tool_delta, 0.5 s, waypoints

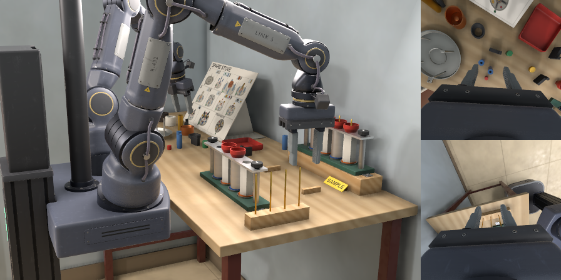R 208 343 1118, 0 100 0, -97 0 -24, 44. L -100 404 1944, 18 97 19, 74 0 -68, 57. Base. Camera 549, 0 26 97, 100 0 0

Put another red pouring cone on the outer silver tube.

R500500500 L545406521513506457500
